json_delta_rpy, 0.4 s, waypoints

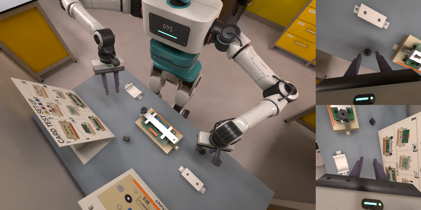R 457 -128 145, 32 9 -94, 83 -51 24, 40. L 441 399 57, 0 0 -100, 36 -93 0, 55. Base. Camera 679 283 754, -40 -25 -88, -54 84 1

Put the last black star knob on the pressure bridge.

{"right": {"position": {"x": 0.1, "y": -0.1, "z": -0.1}}, "left": {"position": {"x": 0.8, "y": 4.0, "z": -37.5}, "rotation": {"roll": 0.2, "pitch": 0.0, "yaw": 0.8}}}
